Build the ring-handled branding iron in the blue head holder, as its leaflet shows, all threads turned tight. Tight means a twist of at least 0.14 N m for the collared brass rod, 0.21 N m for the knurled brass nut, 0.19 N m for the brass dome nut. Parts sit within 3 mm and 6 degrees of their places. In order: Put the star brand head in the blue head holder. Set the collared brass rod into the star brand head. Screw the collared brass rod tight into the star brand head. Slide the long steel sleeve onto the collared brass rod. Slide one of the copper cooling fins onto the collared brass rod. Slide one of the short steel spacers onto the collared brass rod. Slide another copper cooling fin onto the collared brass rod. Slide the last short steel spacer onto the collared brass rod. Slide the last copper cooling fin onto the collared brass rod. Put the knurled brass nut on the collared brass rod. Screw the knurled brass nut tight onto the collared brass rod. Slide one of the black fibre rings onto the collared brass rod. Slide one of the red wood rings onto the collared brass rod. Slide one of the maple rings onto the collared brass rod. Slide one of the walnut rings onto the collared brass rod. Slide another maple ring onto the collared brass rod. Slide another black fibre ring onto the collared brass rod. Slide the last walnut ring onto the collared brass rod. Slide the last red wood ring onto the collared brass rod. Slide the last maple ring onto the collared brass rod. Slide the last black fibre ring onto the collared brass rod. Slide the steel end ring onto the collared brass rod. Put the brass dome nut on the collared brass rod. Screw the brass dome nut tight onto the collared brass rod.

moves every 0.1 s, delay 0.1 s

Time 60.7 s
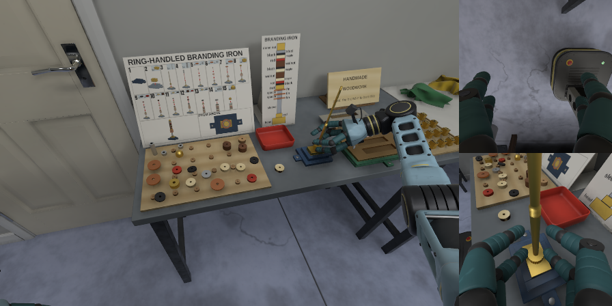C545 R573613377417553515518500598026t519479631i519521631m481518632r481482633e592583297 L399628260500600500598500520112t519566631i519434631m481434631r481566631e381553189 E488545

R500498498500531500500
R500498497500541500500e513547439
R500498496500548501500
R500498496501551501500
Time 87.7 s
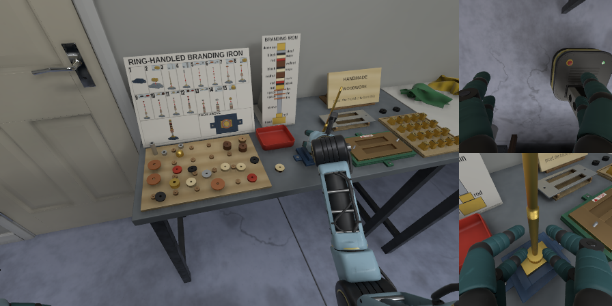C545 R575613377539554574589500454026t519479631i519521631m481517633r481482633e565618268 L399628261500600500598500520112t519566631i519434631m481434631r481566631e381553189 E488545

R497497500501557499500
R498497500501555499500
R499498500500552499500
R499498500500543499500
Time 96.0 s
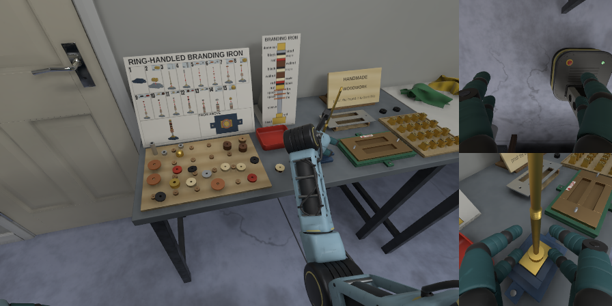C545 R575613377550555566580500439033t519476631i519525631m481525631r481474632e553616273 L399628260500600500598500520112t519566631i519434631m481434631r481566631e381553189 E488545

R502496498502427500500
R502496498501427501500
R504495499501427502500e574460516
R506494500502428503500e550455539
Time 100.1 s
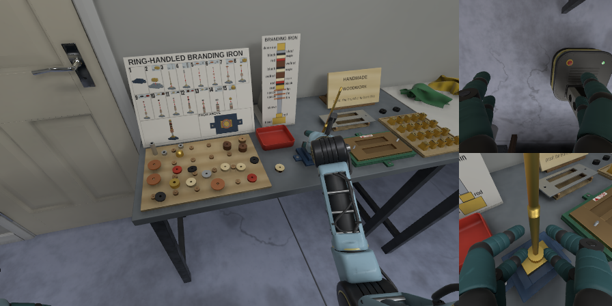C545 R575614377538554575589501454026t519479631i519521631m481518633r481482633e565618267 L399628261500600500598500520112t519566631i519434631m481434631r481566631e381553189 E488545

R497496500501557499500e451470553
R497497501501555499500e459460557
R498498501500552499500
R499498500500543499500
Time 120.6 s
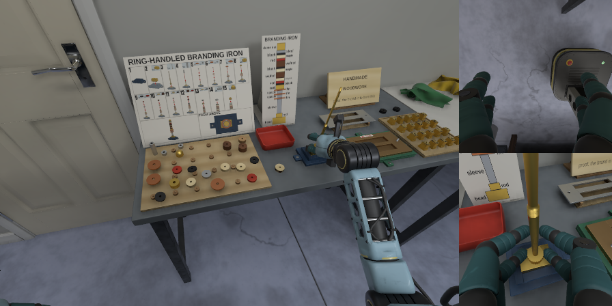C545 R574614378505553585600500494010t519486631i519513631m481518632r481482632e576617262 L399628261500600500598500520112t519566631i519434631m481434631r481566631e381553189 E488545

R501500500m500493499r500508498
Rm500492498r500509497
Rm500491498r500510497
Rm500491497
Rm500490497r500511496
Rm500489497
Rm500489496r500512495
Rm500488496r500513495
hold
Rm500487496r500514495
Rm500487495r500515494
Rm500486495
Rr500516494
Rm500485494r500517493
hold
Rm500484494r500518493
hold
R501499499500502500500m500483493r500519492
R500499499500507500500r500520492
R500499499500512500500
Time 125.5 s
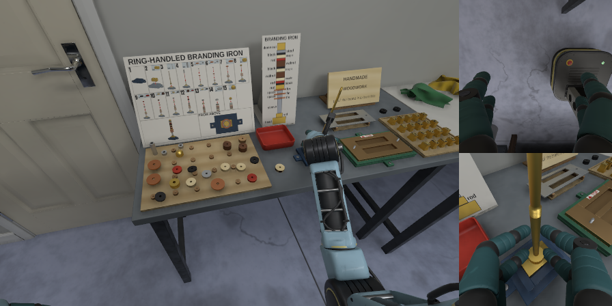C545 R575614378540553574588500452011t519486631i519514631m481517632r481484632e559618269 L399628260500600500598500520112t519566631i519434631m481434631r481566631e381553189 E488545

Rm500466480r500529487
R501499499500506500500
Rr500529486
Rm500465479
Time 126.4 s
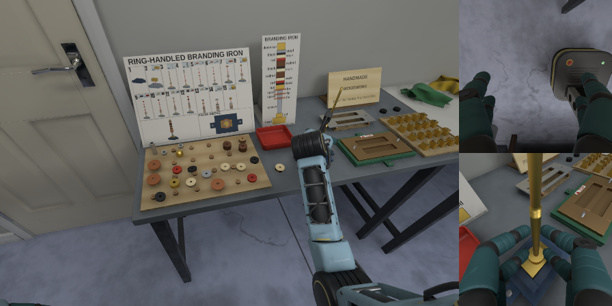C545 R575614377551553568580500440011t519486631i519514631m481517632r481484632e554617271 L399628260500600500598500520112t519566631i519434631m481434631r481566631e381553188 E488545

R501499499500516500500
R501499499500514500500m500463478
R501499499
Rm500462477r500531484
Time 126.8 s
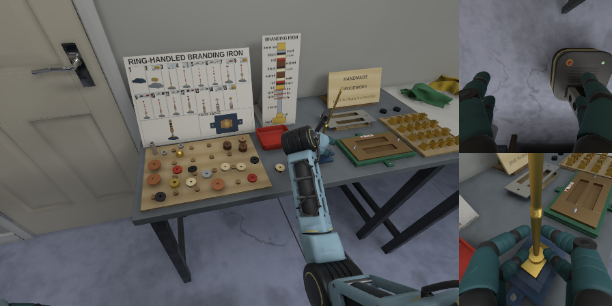C545 R575614377559553560571500430011t519486631i519514631m481517632r481484631e550615275 L399628260500600500598500520112t519566631i519434631m481434631r481566631e381553188 E488545

Rr500532484
hold
hold
Rt500488500i500512500m500472482r500521488
Rm500474483r500519489
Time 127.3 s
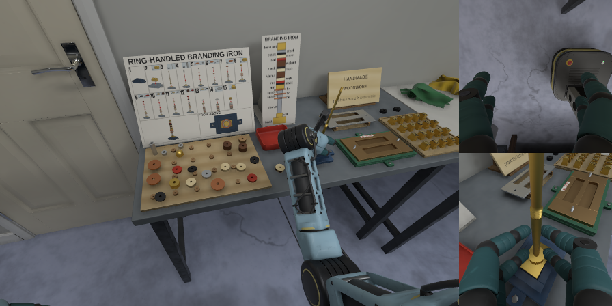C545 R575614377562553558568500427011t519486631i519514631m481517632r481484631e549614276 L399628260500600500598500520112t519566631i519434631m481434631r481566631e381553188 E488545

Rm500476484r500518489
Rm500478486r500516491
Rm500480487r500515492
Rm500481488r500514494
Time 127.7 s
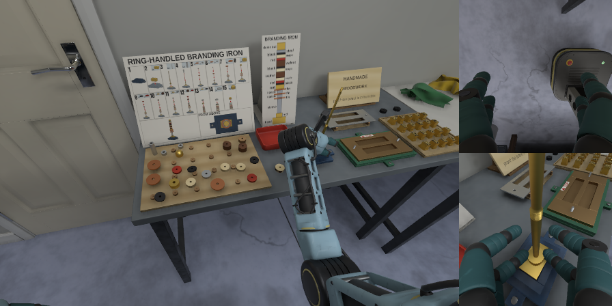C545 R575614377562553557568500426034t519475631i519525631m481517630r481483629e549614276 L399628260500600500598500520112t519566631i519434631m481434631r481566631e381553188 E488545

Rm500482489r500512495
Rm500483491r500511497
Rm500485492r500509497
Rm500486493r500508498
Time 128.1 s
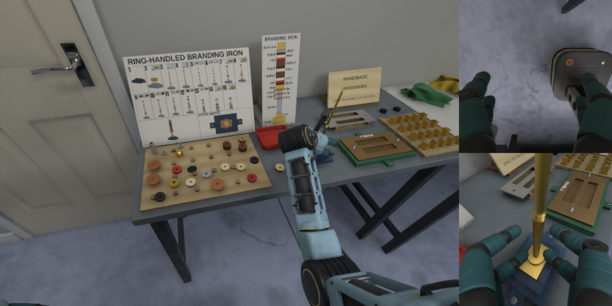C545 R575614377562553557568500426035t519474631i519526631m481517629r481483628e549614276 L399628260500600500598500520112t519566631i519434631m481434631r481566631e381553188 E488545

Rm500487494r500506499
Rm500489494r500505499
Rm500490495r500504500
Rm500492496r500503500
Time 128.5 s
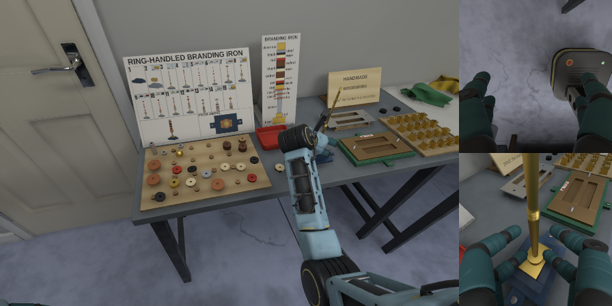C545 R575614377562553557568500426035t519474631i519526631m481517628r481482629e549614276 L399628260500600500598500520112t519566631i519434631m481434631r481566631e381553188 E488545

Rm500493497r500502500
Rm500495498r500501500
Rm500497499r500500501
Rm500498500r500499500
Rm500499500r500498500
Rm500500501r500497500
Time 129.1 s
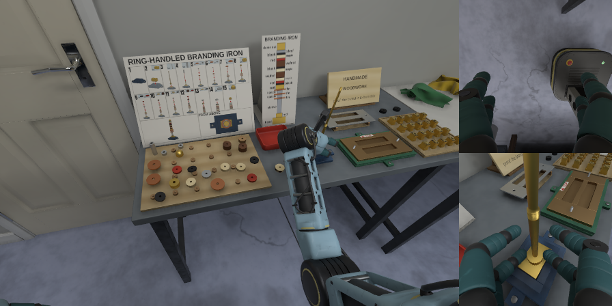C545 R575613377563553557567500426035t519474631i519526631m481518629r481479630e549614276 L399628260500600500598500520112t519566631i519434631m481434631r481566631e381553189 E488545

Rm500502501r500496501
Rm500503502r500496501
Rm500503501
Rm500504501r500498500
Rm500504501
hold
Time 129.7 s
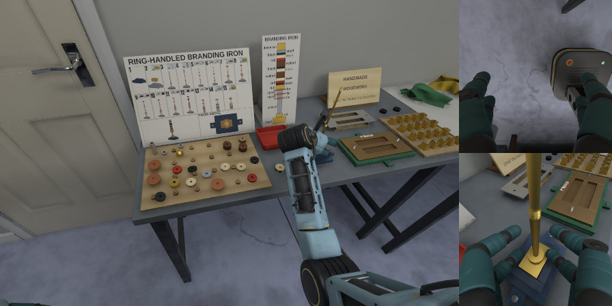C545 R575613377563553557567500426035t519474631i519526631m481522630r481475631e549614276 L399628260500600500598500520112t519566631i519434631m481434631r481566631e381553189 E488545

hold
hold
Rm500501500
R502500500
hold
hold
R501500499
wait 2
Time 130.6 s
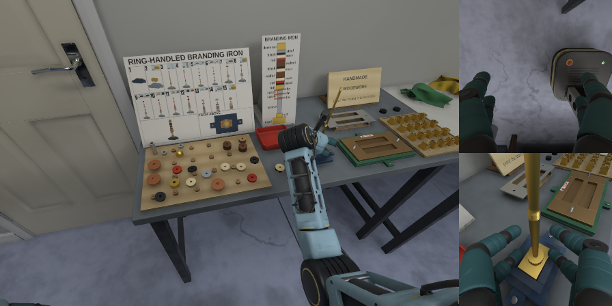C545 R576614377563553557567500426035t519474631i519526631m481525631r481475631e549614276 L399628260500600500598500520112t519566631i519434631m481434631r481566631e381553189 E488545

R495499494
R489498489
R483497483
R480496480e494504487
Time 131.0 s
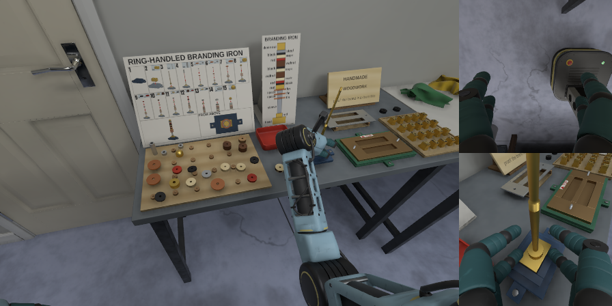C545 R573613375562553557567500426035t519474631i519526631m481525631r481475631e548615275 L399628260500600500598500520112t519566631i519434631m481434631r481566631e381553189 E488545

R481496481
R486498485
R492499491
hold
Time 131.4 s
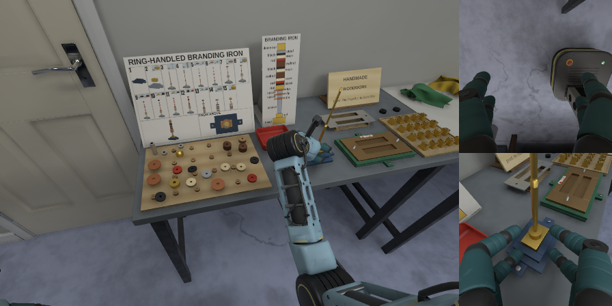C545 R567612370562553557568500426035t519474631i519526631m481525631r481474631e546616271 L399628260500600500598500520112t519566631i519434631m481434631r481566631e381553189 E488545

hold
hold
R489497500500496500500t500505500i500495500m500495500r500505500
R476495500500491500500
R460492501501484500500t500501500i500499500m500498500r500501500
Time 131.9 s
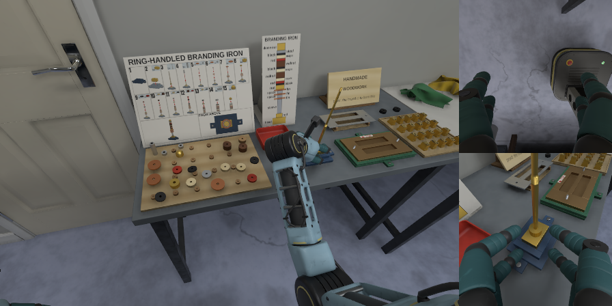C545 R565612369562553558568500427033t519475631i519525631m481525631r481475631e545616270 L399628260500600500598500520112t519566631i519434631m481434631r481566631e381553189 E488545

R449490502501480501500t500506498i500490497m500490497r500510497
R442489503500477501500t500501500i500499500m500499500r500501500e493500496
R438488504500475500500t500506499i500491498m500491498r500509498e494499499
R437488504500474500500t500499501i500502501m500503501r500498501e494499500
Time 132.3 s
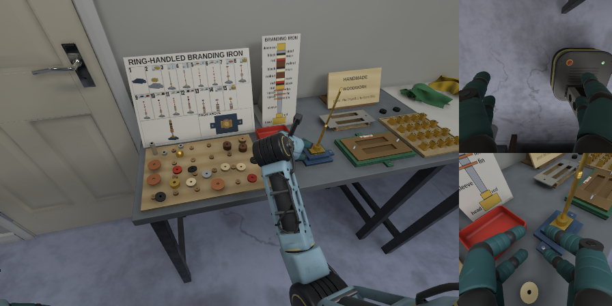C545 R549609370549553569582500442021t519481630i519518630m481518630r481482630e542617268 L399628260500600500598500520112t519566631i519434631m481434631r481566631e381553189 E488545

R436488504500474500500e492498502
R436488503500474501500m500504501e494497505
R436487503500474501500e503496513
R437488503500474501500e504494516
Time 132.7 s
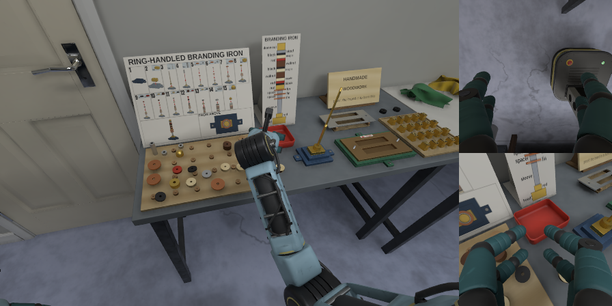C545 R527605372527553580595500469022t519480631i519519631m481519631r481481631e540616269 L399628261500600500598500520112t519566631i519434631m481434631r481566631e381553189 E488545

R437488504500474500500e500493517
R437488504500473500500
R437488504501473501500
R437487503501473501500
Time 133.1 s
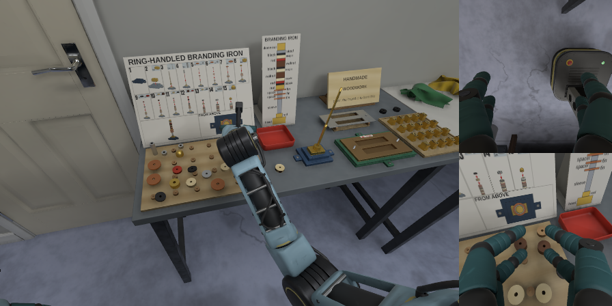C545 R504602374502553585600499498023t519480631i519520631m481520631r481480631e540613275 L399628260500600500598500520112t519566631i519434631m481434631r481566631e381553189 E488545

R436487503500474501500
R436487503500474501500e487483521
R436487504500474501500
R437487504500473501500e493477528
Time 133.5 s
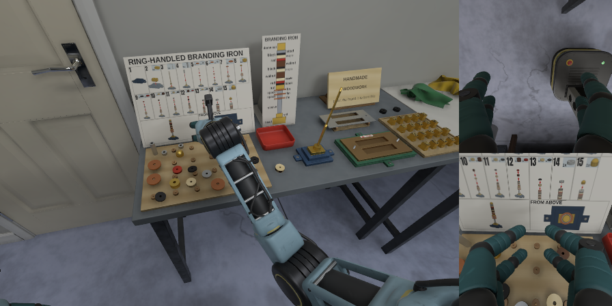C545 R485598376480553582597500524024t519480631i519520631m481520631r481480631e535609280 L399628260500600500598500520112t519566631i519434631m481434631r481566631e381553189 E488545

R437486504500473501500e494473531
R438487504500473501500e491469530
R438488503500473501500e490465529
R445491503500473501500e492463528
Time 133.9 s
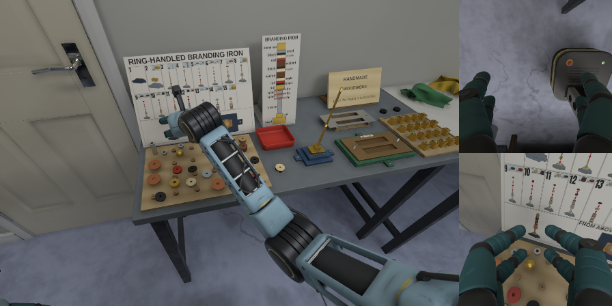C545 R459594377454553571584500555024t519480631i519520631m481520631r481480631e532600290 L399628260500600500598500520112t519566631i519434631m481434631r481566631e381553189 E488545

R454497503500474501500e493466523
R464513503500481501500e491476513
R471527502e490485505
R481533501e495493502
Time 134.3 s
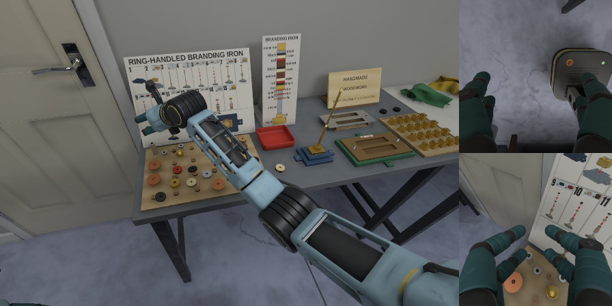C545 R443593378437554556566500575024t519480631i519520631m481520631r481480631e528589298 L399628260500600500598500520112t519566631i519434631m481434631r481566631e381553189 E488545

R491530500e500499500
R499520500
hold
hold
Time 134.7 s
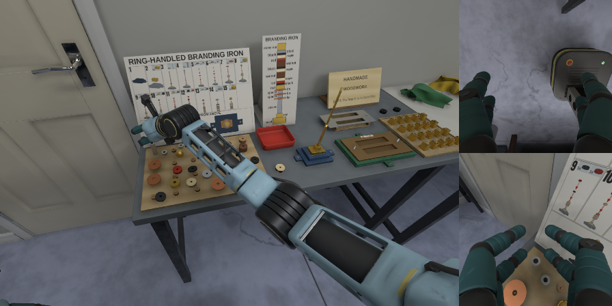C545 R436603379433553552562500579024t519480631i519520631m481520631r481480631e527588298 L399628260500600500598500520112t519566631i519434631m481434631r481566631e382553189 E488545

R501500499
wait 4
R501498499
hold
hold
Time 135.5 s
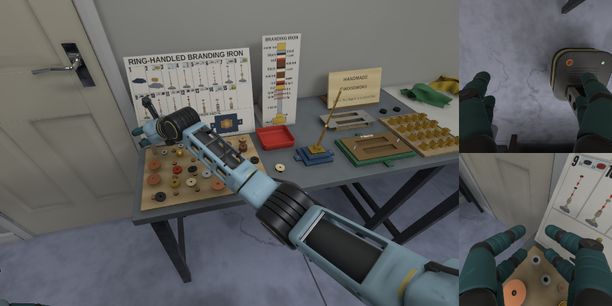C545 R436604379433553552562501579024t519480631i519520631m481520631r481480631e527588298 L399628260500600500598500520112t519566631i519434631m481434631r481566631e381553189 E488545

hold
R502504499
R502509499
R502514499501500500500
R501515499
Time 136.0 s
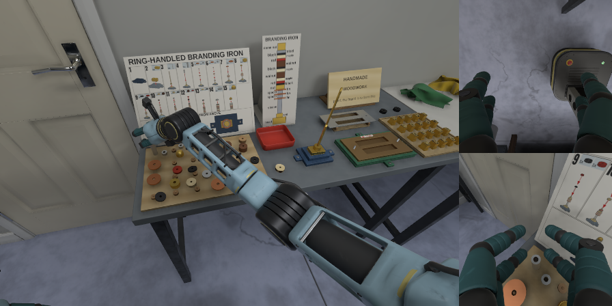C545 R436605379433553552562501579024t519480631i519520631m481520631r481480631e527588298 L399628260500600500598500520112t519566631i519434631m481434631r481566631e381553189 E488545

R501515498
R501512498
R502508498
R502504499
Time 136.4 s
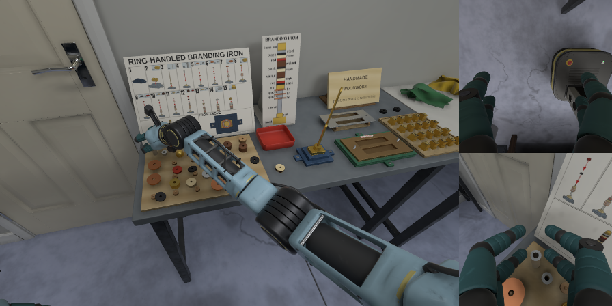C545 R436610378433553553562500579024t519480631i519520631m481520631r481480631e528590296 L399628260500600500598500520112t519566631i519434631m481434631r481566631e381553189 E488545

hold
hold
hold
Rt500503500i500497500m500494501r500506501
Rm500495501r500505501
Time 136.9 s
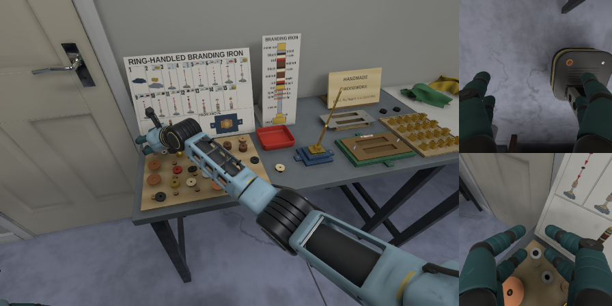C545 R436612378433553553562500579024t519480631i519520631m481520631r481480631e528590296 L399628260500600500598500520112t519566631i519434631m481434631r481566631e381553189 E488545

Rm500494501r500506501
Rm500493499r500507499
Rm500493499r500507499
Rm500491498r500509498
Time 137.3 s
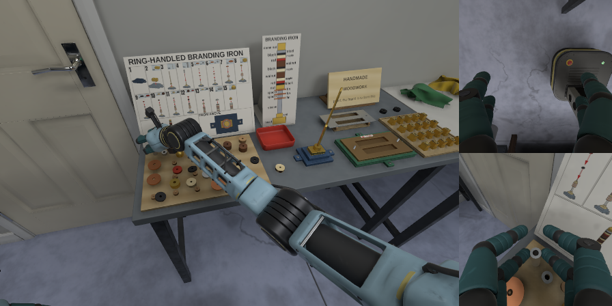C545 R436612378433553553562500579018t519483631i519517631m481515632r481485632e528590296 L399628260500600500598500520112t519566631i519434631m481434631r481566631e381553189 E488545

Rm500490497r500509498
Rm500488496r500511497
Rr500512495
hold
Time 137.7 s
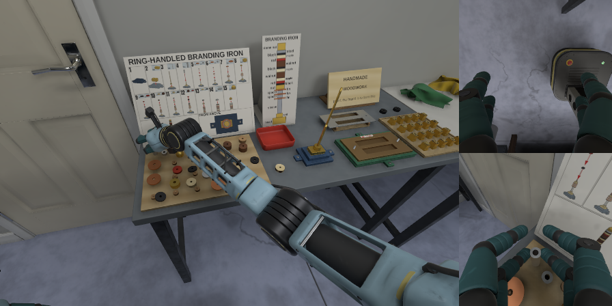C545 R436612378433553553562500579018t519483631i519517631m481513633r481486633e528590296 L399628260500600500598500520112t519566631i519434631m481434631r481566631e381553189 E488545

hold
R501491499
R501483499
R501478499
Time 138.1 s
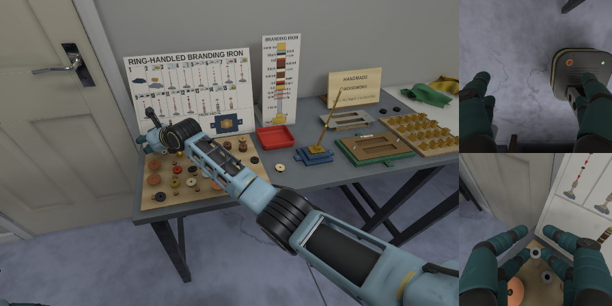C545 R436611378433553553562500579018t519483631i519517631m481513633r481487632e528590296 L399628260500600500598500520112t519566631i519434631m481434631r481566631e381553189 E488545

R501479499
R501485499
hold
R501496499
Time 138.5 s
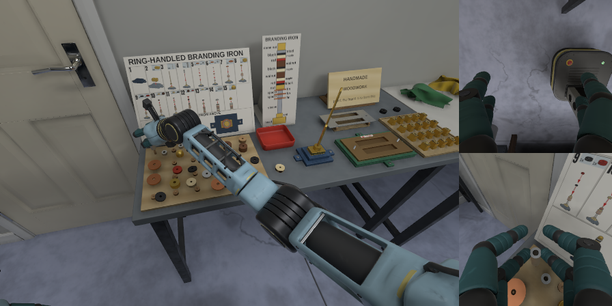C545 R436605378433553553562500579018t519483631i519517631m481513633r481487632e528589297 L399628260500600500598500520112t519566631i519434631m481434631r481566631e381553189 E488545

hold
hold
hold
R501487499
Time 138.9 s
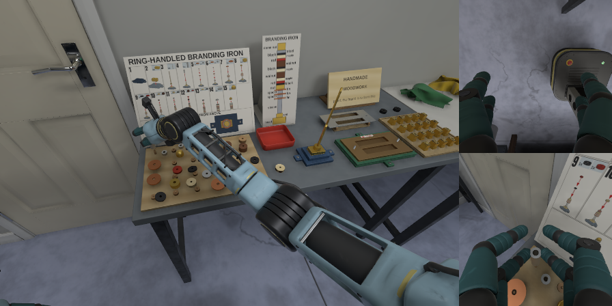C545 R436604378433553553562500579018t519483631i519517631m481513633r481487632e527589297 L399628260500600500598500520112t519566631i519434631m481434631r481566631e381553188 E488545

R504474499
R514460499500501500500
R527454499500502500500
R543458499500503500500e526505509
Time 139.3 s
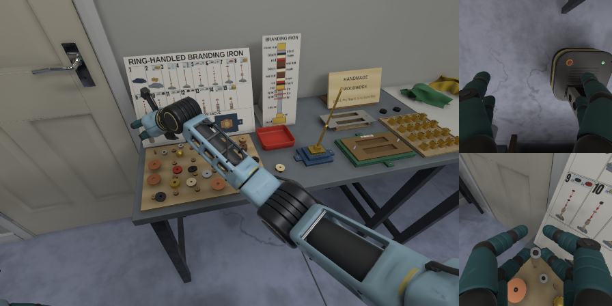C545 R438595378434553553562500578018t519483631i519517631m481513633r481487632e528587298 L399628260500600500598500520112t519566631i519434631m481434631r481566631e382553188 E488545

R555465499500504500500
R563471499500505500500
R565474499500505500500
R565474499500505499500
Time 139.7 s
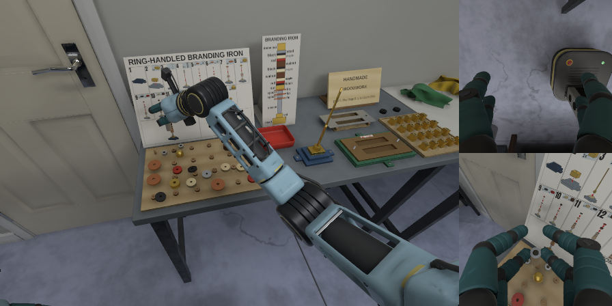C545 R454585378436552556565500576018t519483631i519517631m481513633r481487632e538591300 L399628260500600500598500520112t519566631i519434631m481434631r481566631e381553189 E488545

R565474499500505499500
R566474500500505499500
R566475500500506500500e535501503
R566474500500506500500
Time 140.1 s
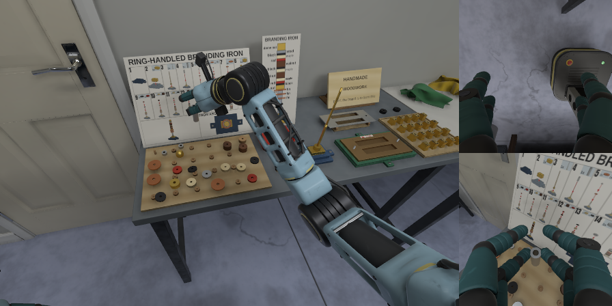C545 R475576378439553560570499572018t519483631i519517631m481513633r481487632e550594301 L399628260500600500598500520112t519566631i519434631m481434631r481566631e381553188 E488545

R566474499499506500500
R566474499499505499500
R566474499500505499500
R566474499500505499500
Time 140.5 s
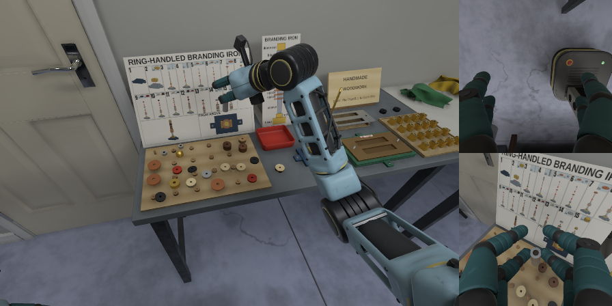C545 R500566378444553564575499566018t519483631i519517631m481513633r481487632e561594302 L399628260500600500598500520112t519566631i519434631m481434631r481566631e381553188 E488545

R566474499500505500500
R566474499500506500500
R566474499500506500500
R566474499500506499500
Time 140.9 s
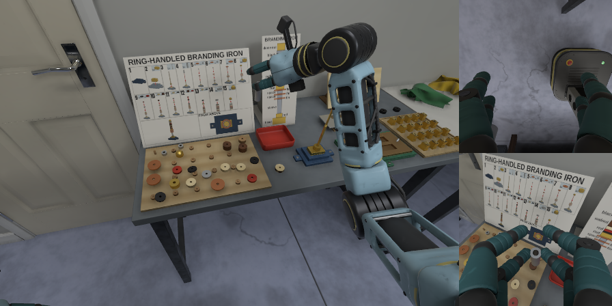C545 R519559377447552567578499562018t519483631i519517631m481513633r481487632e570591302 L399628260500600500598500520112t519566631i519434631m481434631r481566631e381553188 E488545

R566474499500505499500
R566474499500505499500
R566475499500505500500
R562479499500505500500
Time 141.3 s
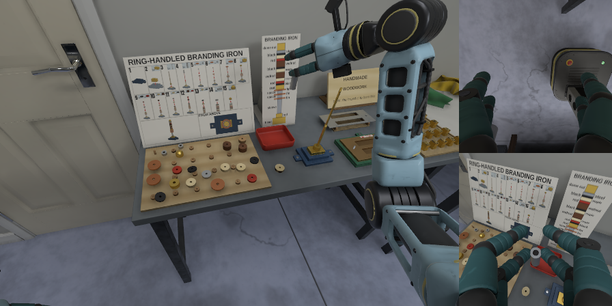C545 R544549377452553570582498557018t519483631i519517631m481514633r481487632e579587302 L399628260500600500598500520112t519566631i519434631m481434631r481566631e381553189 E488545

R558484499500504500500
R551491499
R544496499
R537502499
